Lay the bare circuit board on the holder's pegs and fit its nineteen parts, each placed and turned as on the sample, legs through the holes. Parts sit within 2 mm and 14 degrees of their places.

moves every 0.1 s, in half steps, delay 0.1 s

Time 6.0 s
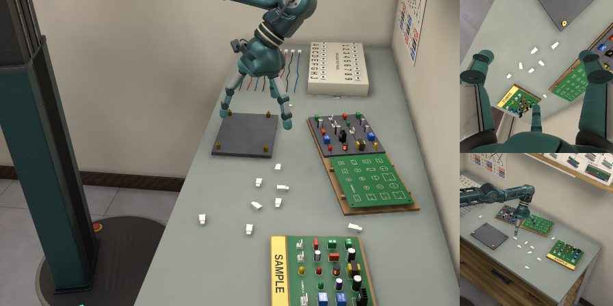C533 R510624488500600500599500511148t500416653i573542653m427542653e472549522

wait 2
R503500495497502499500
R507502487494508495500
R510504480491512490500e498502492
R512504473488518487500
R516504464484524484500
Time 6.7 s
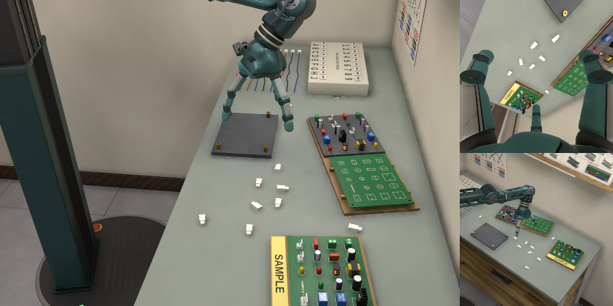C533 R512624485504600495600496505148t500416653i573542653m427542653e472550521

R520504456481528481500
R521502447480534477500
R521498441477540474500
R519496433476546472500
R515494428476552470500
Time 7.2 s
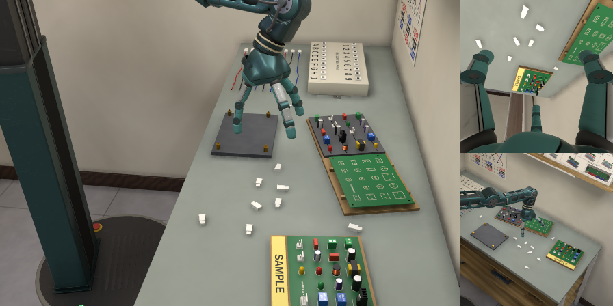C533 R517624469520594471593473474148t500416653i573542653m427542653e468554518

R513488422476558466500
R506484420476562464500
R499482418478568463500
R491480419481572460500
R483478421484576457500
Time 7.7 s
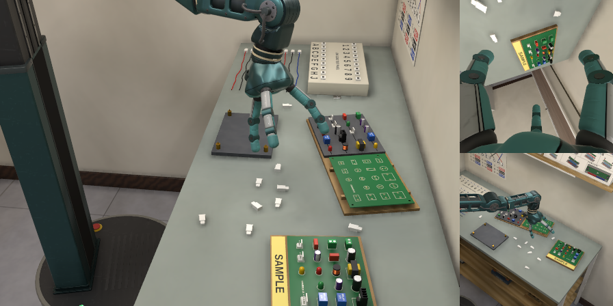C533 R518620448522578441552439440148t500416653i573542653m427542653e464556512

R473482427486580456500
R468480432490582455500
R462482441496584453500
R460486448499584452500
R459490456503582451500
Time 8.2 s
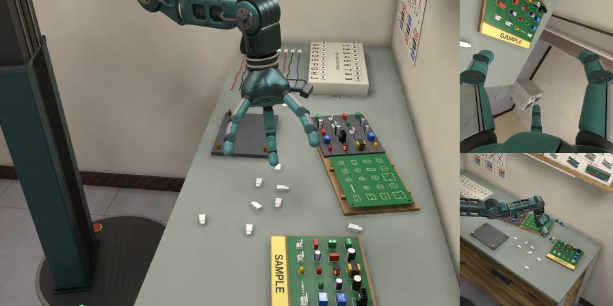C533 R510615432503568427482428432148t500416653i573542653m427542653e458561508

R461494464507582449500
R464496474513580448500
R469498481515576447500
R475498487517570448500
R483500493522566449500
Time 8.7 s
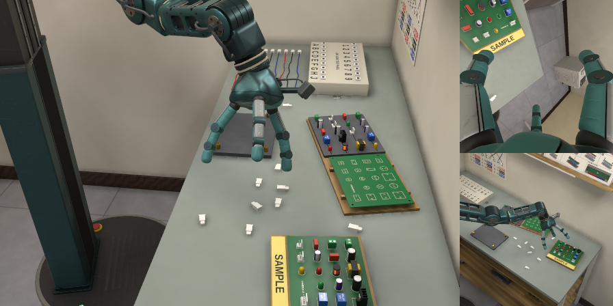C533 R500614425487579441412463469148t500416653i573542653m427542653e450567504

R490496495522562449500
R495496497522558451500
R499492498523552453500
R506488498523544455500
R506488500522538457500
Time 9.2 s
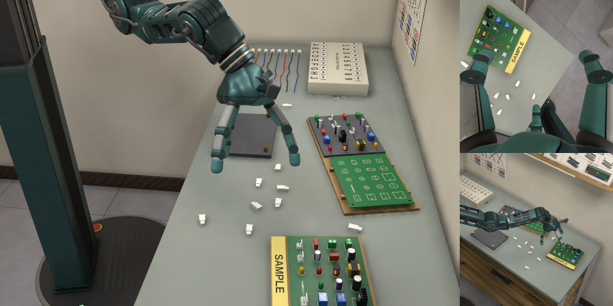C533 R500613424498592461401503511148t500416653i573542653m427542653e445570502

R508486499520534462500
R508484499517530467500
R508484499514524472500
R506488500513518475500
R504490499510514480500
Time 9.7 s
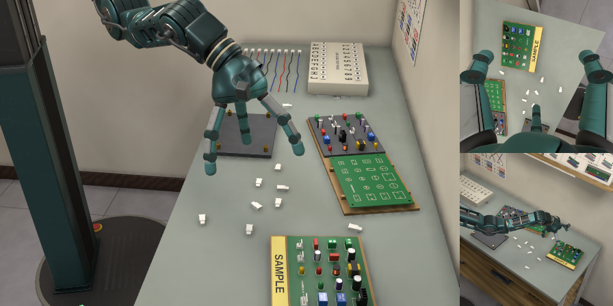C533 R502609424518595474412528539148t500416653i573542653m427542653e441573501

R504492499507510487500
hold
hold
R501500502500500500500
B505500494
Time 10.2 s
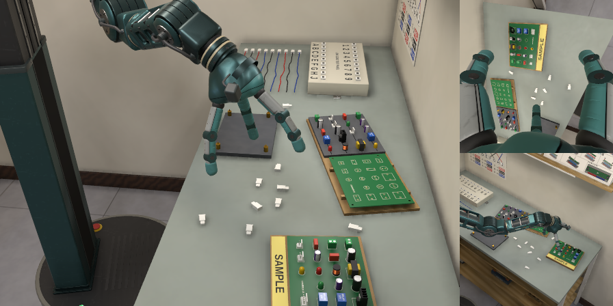C533 R503608424525594476417533545148t500416653i573542653m427542653e439574500

B518500481
R499500498 B534499464
B547498449
B556497439
R507504497 B560497436
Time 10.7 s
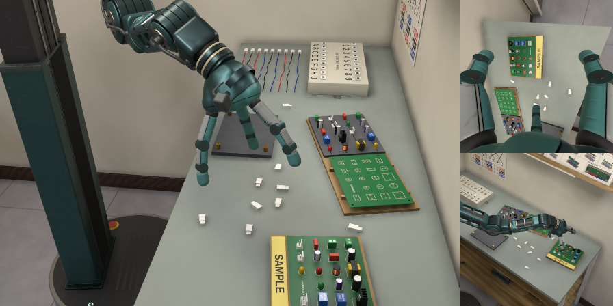C533 R501608410521594473424533556148t500416653i573542653m427542653e448574494

B557497439
B549497447
B537498460
R494496502 B523499478
R498496504
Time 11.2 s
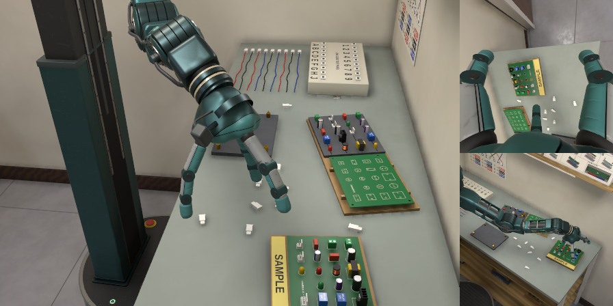C533 R497609392516594470434533568148t500416653i573542653m427542653e458574484

R499496506
hold
hold
hold
hold
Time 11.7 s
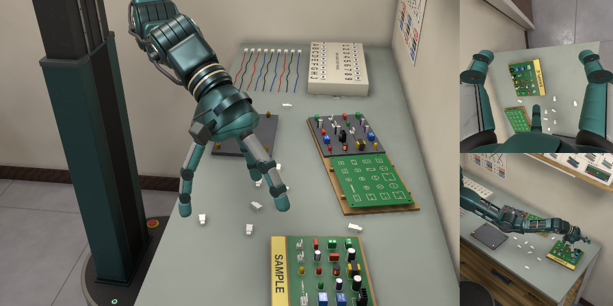C533 R497608392517594470434533568148t500416653i573542653m427542653e459574483

hold
hold
hold
Rt500499499i501501499m499501499
Rt500493496i506504496m494504496
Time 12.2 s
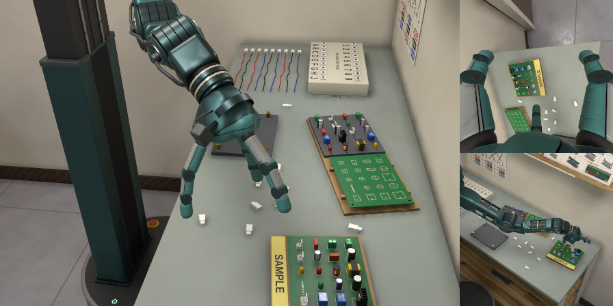C533 R497608392517594470434533568148t500416653i573542653m427542653e459574483

Rt500484490i514508491m486508491
Rt500478485i519511487m481511487
Rt500483487i517510488m483510488
hold
hold
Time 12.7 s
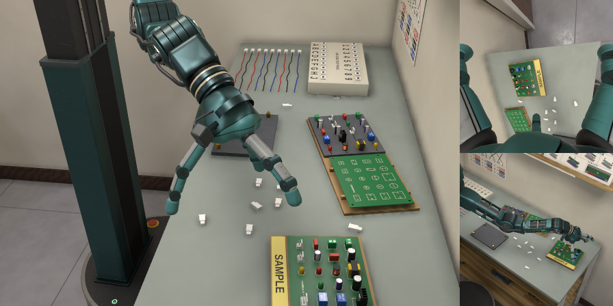C533 R497608392516594470434533568148t500393637i592553640m408553640e459574483

hold
hold
R499508527500492503500t500507506i495497503m505497503
R501516558500482507500t500506505
R501524585501474512500
R503526598501470512500t500502502i497498502m503498502
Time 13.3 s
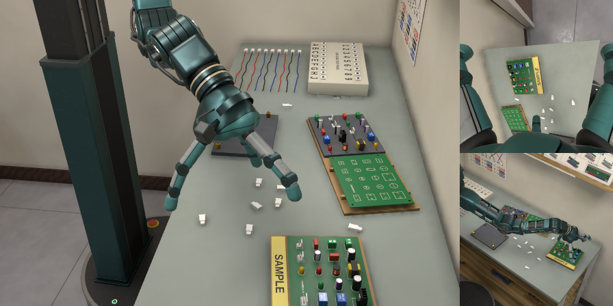C533 R497610397516594471430532564148t500397640i591553640m409553640e459579487

R502532608502468513500t500507503i492495505m508495505
R502532611504466512500t500501501i499500500m501500500
R502532611504466512500t500507504i491495505m509495505
R502532611504464512500t500497499i502501498m498501498
R502534611504464512500
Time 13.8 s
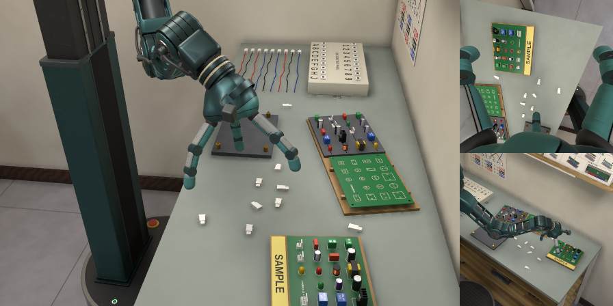C533 R498617424513596475412523542148t500401643i586549643m414549643e457596501

R502532611504464512500
R503532613505464511500
R502532611505464511500
R502534611505464511500
R502534611504464509500
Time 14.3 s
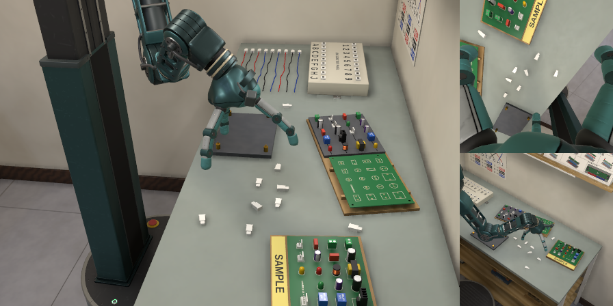C533 R498625453510598481402513512148t500399642i587550642m413550642e454607517

R500532612504466509500
R502532611506466508500
R502532611507464510500
R502532611506464508500
R502532611506464508500
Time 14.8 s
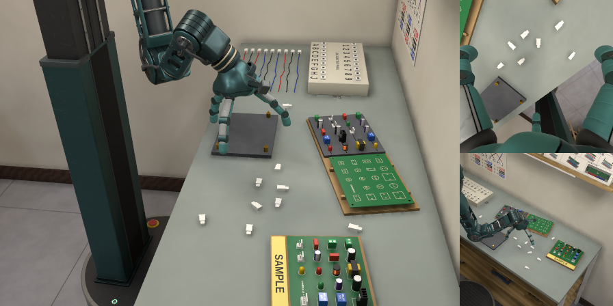C533 R498634481507599487402505481148t500399642i587550642m413550642e451614534

R502532611506464508500
R501532609507464507500
R502532608506464505500
R502532608506466505500
R502532608506466505500
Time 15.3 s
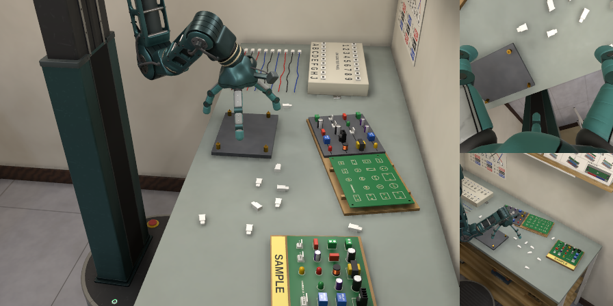C533 R499643513503600493414499448148t500399642i587550642m413550642e443618552

R501530602508468504500
R501526592507470503500
R501522578507474503500
R500518566504478502500
R501514550504484502500
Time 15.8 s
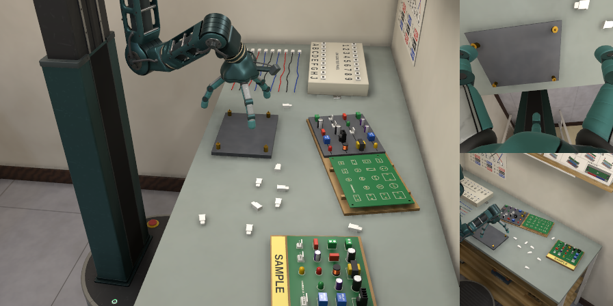C533 R499649535501600498430499429148t500399642i587550642m413550642e436618558

R502512538503488500500
R501506519
R500502507
hold
hold
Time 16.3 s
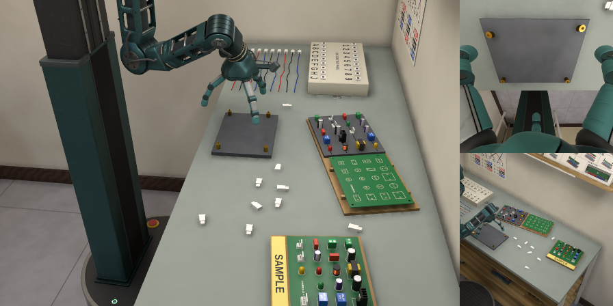C533 R499652544500600499436500423148t500399642i587550642m413550642e433618559

hold
R516488484
R536476468500504500500
R554464452500506500500
R563458444501508502500
R567452439500508500500
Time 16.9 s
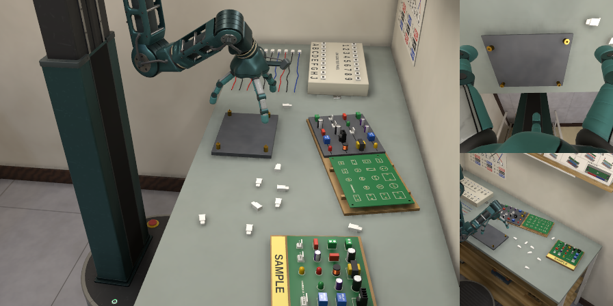C533 R507646537500600500434500425148t500399642i587550642m413550642e441618554

R569450437500508500500
R570450436500508500500
R572450435500508500500
R570452436500508500500
R571452438499508498500
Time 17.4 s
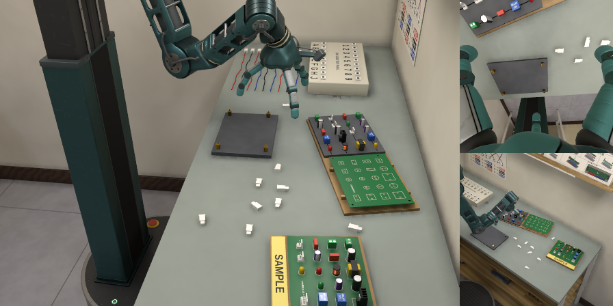C533 R525634520500600500429500430148t500399642i587550642m413550642e464613540

R570450436499508498500
R570450436499508498500
R570450436500508500500
R570450436500508500500
R572450435499508498500
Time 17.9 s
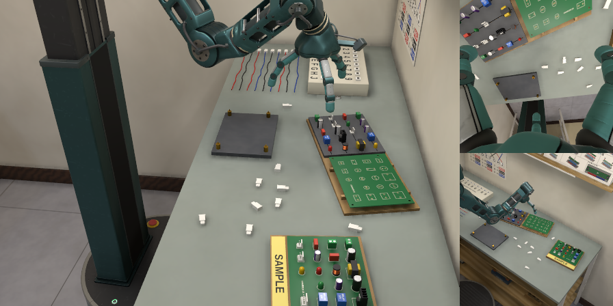C533 R543621504499600501424500435148t500399642i587550642m413550642e482600526

R573450437499508498500
R571450438499508498500
R567452439499508498500
R560456443499508498500
R557460448499506498500
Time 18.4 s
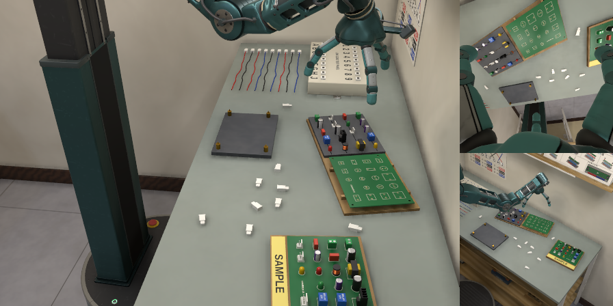C533 R563607486500600501419500441148t500399642i587550642m413550642e499575512

R548466457499506498500
R541474464
R531480474499504498500
R523484481
hold
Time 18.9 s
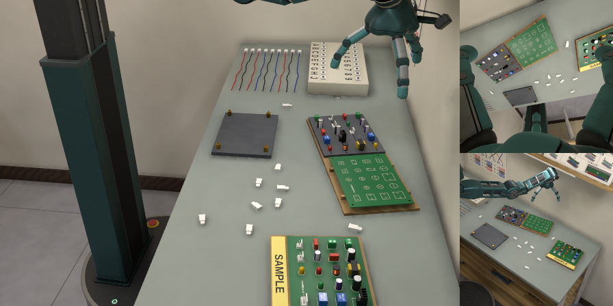C533 R572601478500600500417500444148t500399642i587550642m413550642e506555506

R505498497
R500500500
hold
hold
hold
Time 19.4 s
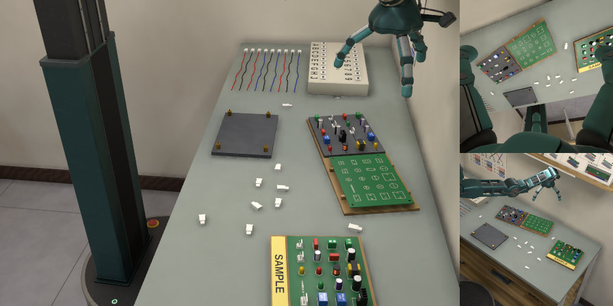C533 R573600477500600500417500444148t500399642i587550642m413550642e506554506

R500504500
R500510500e500508500
R500520500e500520500
R500532500e500534500
R500540500e500542500
R500550500e501546502
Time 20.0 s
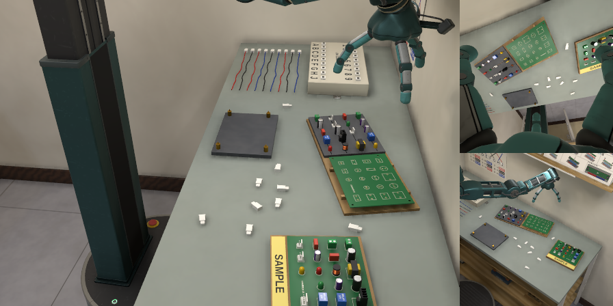C533 R573604477500600500417500444148t500399642i587550642m413550642e506558506

R500552500e501546502
R500550500e501546502
R500548500e501546502
R500544500e501544502
R500544500e501544502
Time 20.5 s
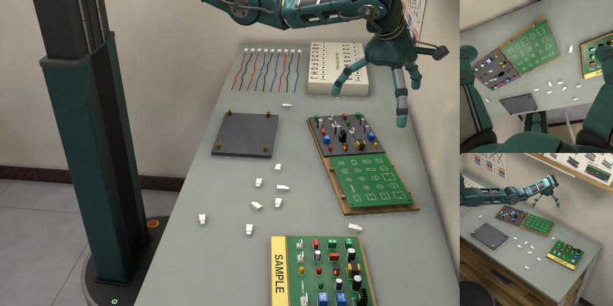C533 R573617477500600500417500444148t500399642i587550642m413550642e506570506

R501544502e501544502
R501542502e501544502
R500542500e500544500
R500544500e500546500
R500544500e500546500
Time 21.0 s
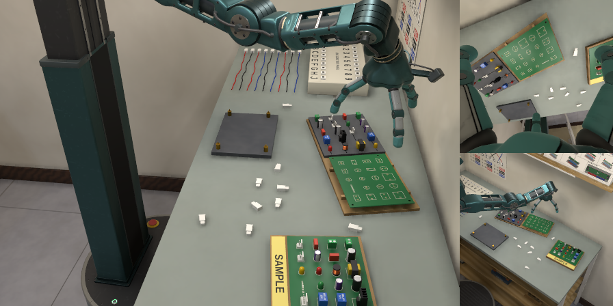C533 R573630477500600500417500444148t500399642i587550642m413550642e506584506

R500546500e500548500
R500548500e500548500
R500548500e500548500
R500546500e500546500
R500544500e500546500
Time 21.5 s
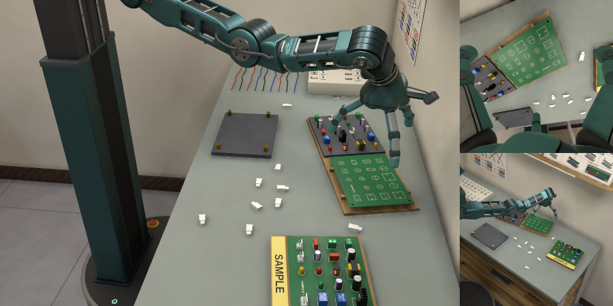C533 R573641477500600500417500444148t500399642i587550642m413550642e506594506

R498546501e500546500
R498542501e500542500
R500534500e500536500
R500524500e502534499
R500514500e502522499
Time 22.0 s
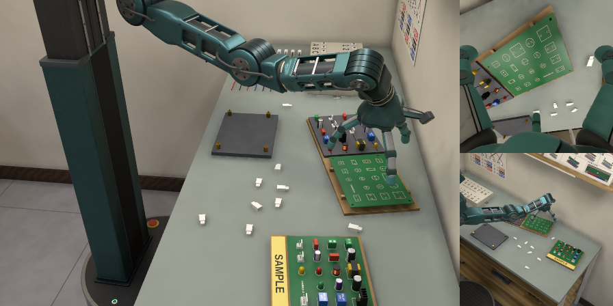C533 R573652477500600500417500444148t500399642i587550642m413550642e506605506

hold
hold
hold
hold
R501524502
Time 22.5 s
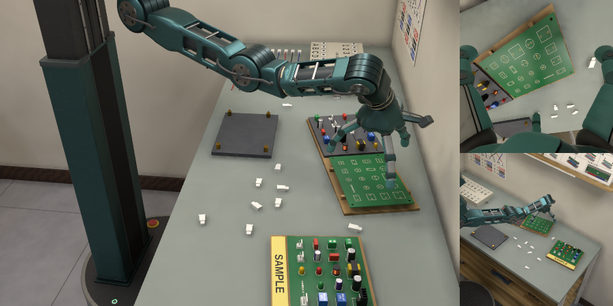C533 R573653477500600500417500444148t500399642i587550642m413550642e506607506

R502546503
R502562503
R502562503498502501500
R501556502
R500544500500500500500
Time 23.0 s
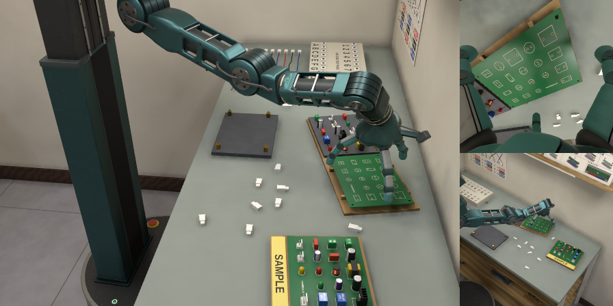C533 R573664478500600500417500445148t500399642i587550641m413550642e505610507

R499530498
R500516497
R500506500
hold
hold
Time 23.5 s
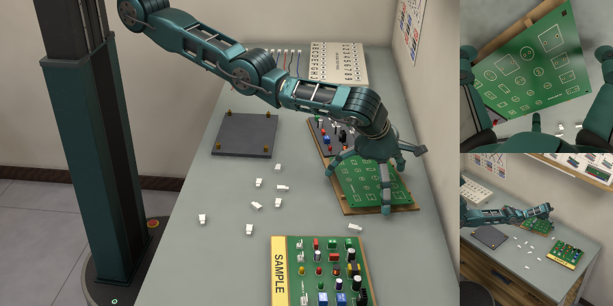C533 R573671478500600500417500445148t500399642i587550641m413550642e506610507

Rt500504503i499499502m501499502
Rt500509506i494497505m506497505
Rt500513509i490494508m510494508
Rt500511507i489494508m511494508
Ri490494507m510494507
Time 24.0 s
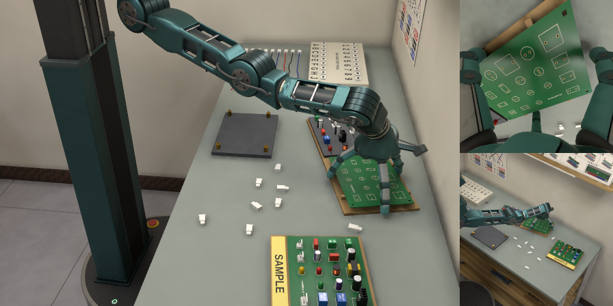C533 R573671478500600500417500444148t500408648i581547647m419547647e505611507

R500502500t500499498i499499500m502499500
Rt500504500i495497501m508495502
Rt500509502i488493503m514492504
Rt500511504m514492506
Rt500512505i487492505m514492506
Ri488493505
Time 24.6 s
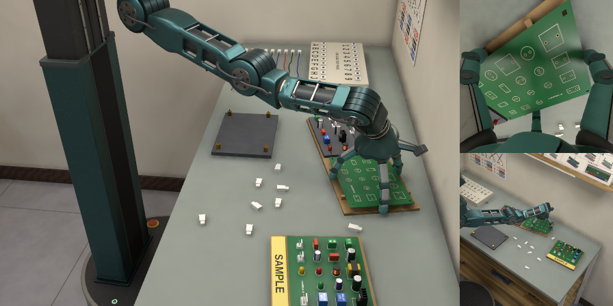C533 R573671477500600500417500445148t500409648i575543650m422545648e506610507

Ri489493505m514491506
Rt500512504i489493504m514491506
hold
R501496502e500492500
R501486502i489493504m514490506e500480500
R500470500i490493504m514490506e500468500
R500454500i491493504m514490506e499462498
R497446500i491493504m514490506e498462501
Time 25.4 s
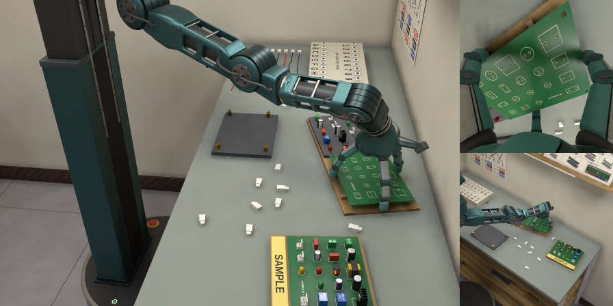C533 R574667478500600500417500444148t500410649i573542651m422545648e506605507

R498448501i491493504m514490506e498458501
R500450500i491493503m513489506e500454500
R500458500i491493503m513489506e500456500
R500458500i491493503m513489506e500458500
R498460501t499512504i492494503m513489506e500460500
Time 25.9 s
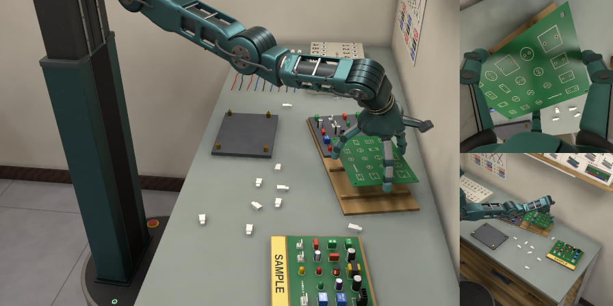C533 R573655478500600500417500444148t500410649i573542651m422545648e506596507

R500454500t499512504i492494503m513488506e500458500
R500460500t499512504i492494503m513488506e500460500
R500464500t499512504i492494503m513488506e500462500
R498464501t499512504i492494503m513488506e500462500
R500458500t499512504i493494503m512488506e500458500
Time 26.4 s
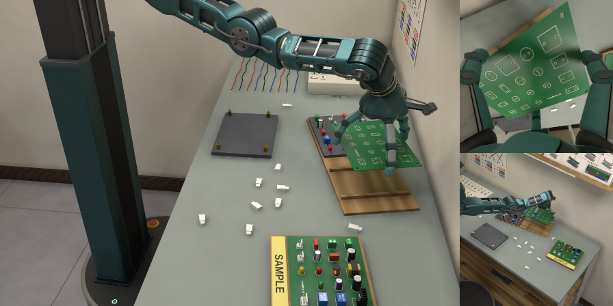C533 R573645478500600500417500445148t500410649i573542651m422545648e506586507

R500458500t499512504i493494503m512487506e500458500
R498460501t499512504i493494503m512487506e500460500
R498458501t499512504i493494503m512487506e500456500
R500462500t499512504i493494503m512487506e500452500
R500472500t499512504i493494503m512487506e502460499
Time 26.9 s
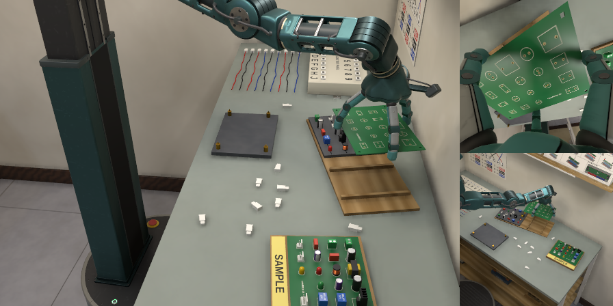C533 R573634478500600500417500445148t500410649i573542651m422545648e506573507

Rt499513505i493494503m512487506e500478500
Rt499513505i493494503m512487506
Rt499513505i493494503m512487506
Rt499513504i493494503m512486506
R500496500t498512504i493494503m512486506
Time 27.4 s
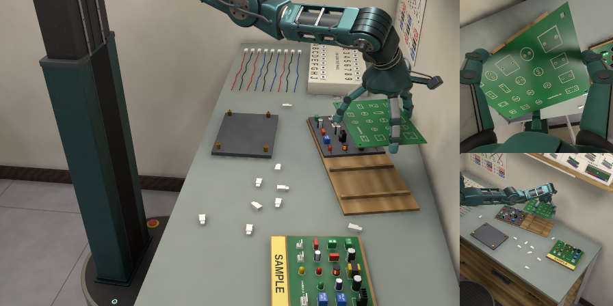C533 R573632478500600500417500445148t500411649i573542651m421545648e506570507

Rt498512504i494494503m512486506
R490498510500502500500t498512504i494495503m512486506
R478502520t498512504i494495503m512486506
R468508527500502500500t498512504i494495503m512486506
R458506534500504500500t498513504i494495502m512486506
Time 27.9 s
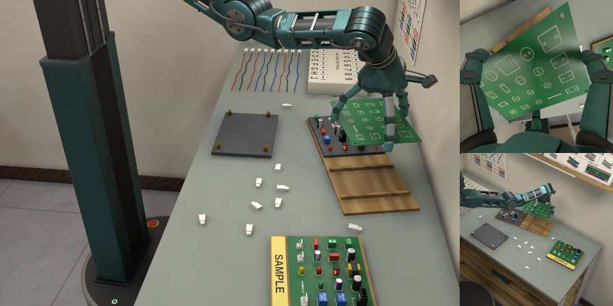C533 R571632480500600500416500445148t500411649i573542651m421545648e503578509

R443506547501506502500t498513504i494495502m512486506
R431504558501506502500t498513504i494495502m512486506
R424502565500506500500t498512504i494495502m512485506
R419502569500508500500t498512504i495495503m512485506
R417502570501508502500t498512504i495495502m512485506
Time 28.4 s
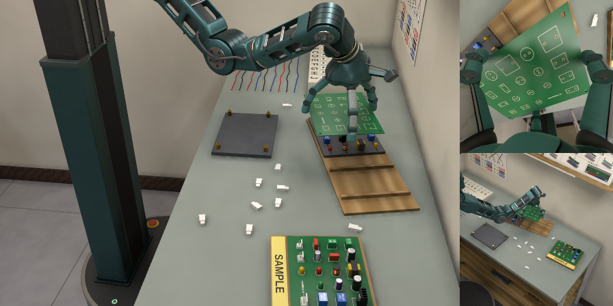C533 R552634495500600499413500450148t500411649i573542651m421545648e489606521

R417502570501508502500t498512504i495495502m512485506
R418502572501506502500t498512504i495495502m512485506
R418504572501506502500t498512504i495495502m512485506
R420506571501508502500t498512504i495495502m512485506
R419510569501508502500t498512504i495495502m512485506
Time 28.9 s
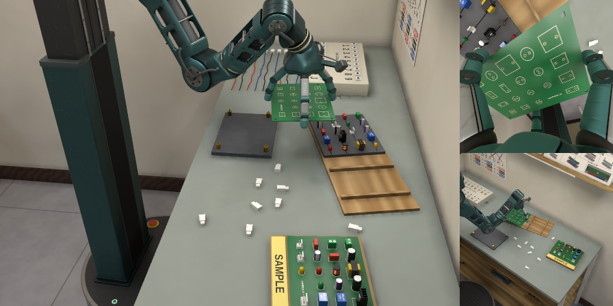C533 R533635512500600500410500455148t500411649i573542651m421545648e477618531

R419514569501508502500t498512504i495495502m512485506
R420520568500506500500t498512504i495495502m512485506
R422530567500506500500t498512504i495495502m512485506
R427542563501506502500t498512504i495495502m512485506
R434556559501506502500t498512504i495495503m513485506
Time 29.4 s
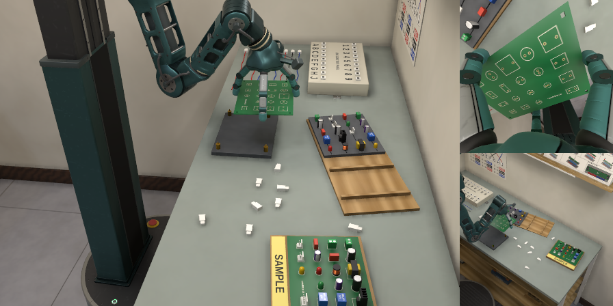C533 R512640529500600499408500461148t500411649i573542651m421545648e458628545

R446566548501506502500t498512504i495495503m513485506
R461572532t498512504i495495503m512485506
R478572518t498512504i495495502m512486506
R490564507t498512504i495495502m512486506
R497552502t498512504i495495502m512486506
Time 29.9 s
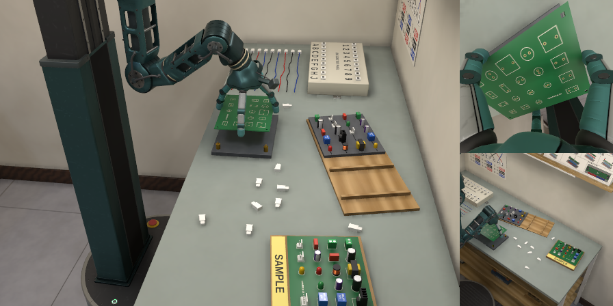C533 R502658539499600500407499464148t500411649i573542651m422545648e435631558

R500538500t498512504i495495502m512485506
R500524500t498512504i495495502m512486506
Rt498512504i495495502m512486506
R500502500t498512504i495495502m512486506
Rt498512504i495495502m512486506
